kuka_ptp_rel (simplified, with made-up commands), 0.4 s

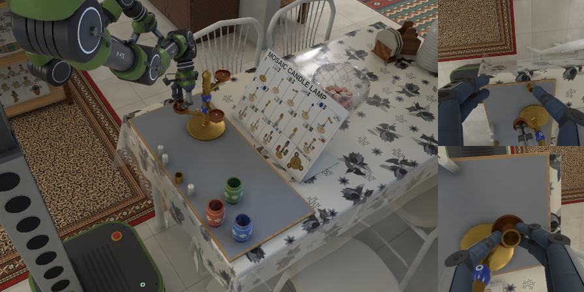R joints -41 40 36 -20 -103 -50, 500 131 890, -13 13 -98, 2 99 13, 18, tips 0 -21 145, 12 15 146, -12 14 147. L joints 24 -1 112 22 -77 147, 484 358 988, 0 0 -100, 98 -19 0, 66, tips 0 42 146, 12 -41 146, -12 -41 147. Torso joints 757. Base. Camera -51 -923 1892, 40 57 -72, 84 -54 3

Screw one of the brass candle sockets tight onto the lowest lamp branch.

R: PTP_REL {A1 3.93, A2 -5.54, A3 10.00, A4 25.97, A5 -6.10, A6 46.06}
R: GRIP(3.0)
R: SET_thumb({thumb_x 0.0, thumb_y 1.0, thumb_z -1.0})
R: SET_index({index_x 0.0, index_y -0.2, index_z -1.0})
L: PTP_REL {A1 0.08, A2 -0.11, A3 0.17, A4 0.06, A5 -0.04, A6 -0.06}
L: GRIP(66.0)
